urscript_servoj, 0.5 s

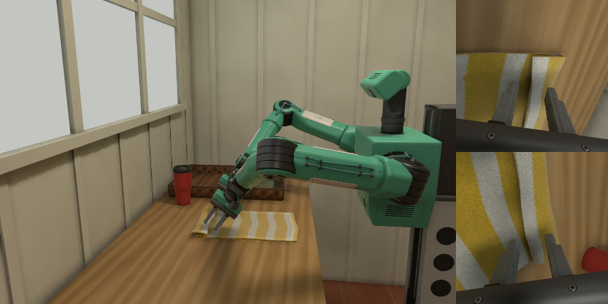R joints 111 21 -125 100 -112 53 -2, 686 -75 54, 56 3 -83, 83 4 56, 34. L joints 106 24 -120 102 60 -60 4, 681 89 41, 58 2 -81, 81 4 59, 34. Torso joints 516. Base. Camera 400 1331 585, 17 -96 -21, -99 -17 -1
servoj([1.9446, 0.3634, -2.1877, 1.7448, -1.9610, 0.9211, -0.0367]) # right
rq_move(177) # right
servoj([1.8503, 0.4157, -2.0984, 1.7782, 1.0477, -1.0542, 0.0660]) # left
rq_move(175) # left
set_torso([0.516])
set_base([0.000, 0.000, 0.0000])

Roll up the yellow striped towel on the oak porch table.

servoj([1.9618, 0.3703, -2.1329, 1.6438, -1.6484, 0.9866, -0.3137]) # right
servoj([1.8825, 0.4103, -2.0341, 1.6978, 1.3471, -1.0987, -0.1543]) # left
set_base([0.000, 0.000, -0.0001])
